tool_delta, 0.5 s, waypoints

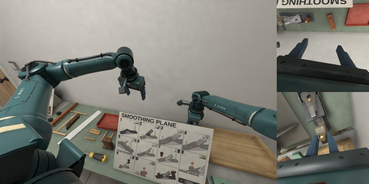R 310 471 376, 0 100 0, 41 0 91, 25. L -14 265 400, 16 94 30, -88 0 48, 81. Base. Camera 597, 0 53 85, 100 0 0

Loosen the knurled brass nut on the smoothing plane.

R500500500500500636500 L500500499 B500500500
